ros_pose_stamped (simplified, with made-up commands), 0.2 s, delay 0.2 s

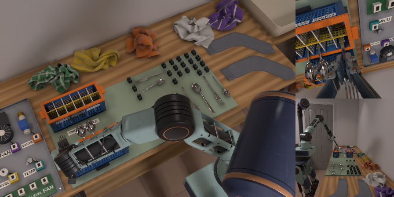R 413 486 1027, 54 -1 -84, 1 100 0, 6. Base. Camera -107 456 2134, 44 -27 -86, -49 -87 2
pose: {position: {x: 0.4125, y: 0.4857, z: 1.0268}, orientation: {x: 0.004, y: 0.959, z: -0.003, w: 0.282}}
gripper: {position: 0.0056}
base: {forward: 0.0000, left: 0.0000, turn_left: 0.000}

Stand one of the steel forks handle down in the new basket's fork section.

pose: {position: {x: 0.4118, y: 0.4859, z: 0.9840}, orientation: {x: 0.004, y: 0.960, z: -0.001, w: 0.281}}
gripper: {position: 0.0000}
base: {forward: -0.0001, left: -0.0001, turn_left: 0.000}
